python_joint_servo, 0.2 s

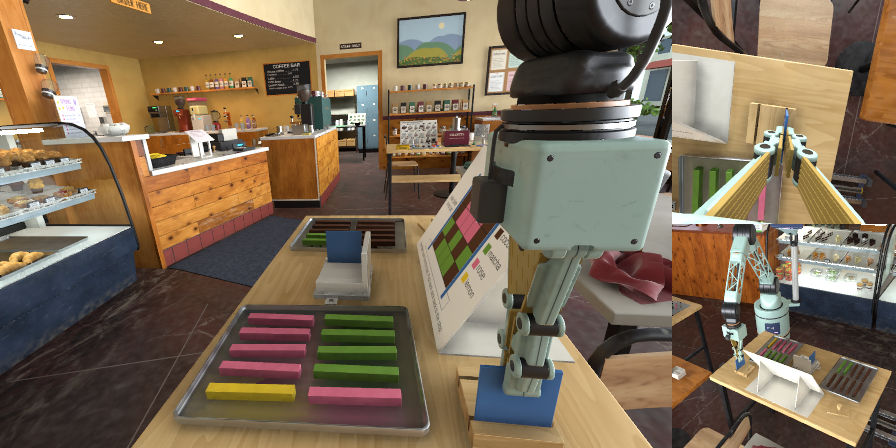R joints 14 34 102 0 43 19, 767 -185 98, 0 0 -100, -55 -83 0, 2. Torso joints 58. Base. Camera 489 -356 367, 38 86 -33, 90 -42 -5
arm.servo_j([0.247, 0.599, 1.785, 0.002, 0.757, 0.340])
arm.gripper.move(0.002)
torso.move(0.058)
base.move(0.000, 0.000, 0.000)

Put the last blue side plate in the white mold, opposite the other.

arm.servo_j([0.247, 0.585, 1.774, 0.002, 0.782, 0.340])
arm.gripper.move(0.000)
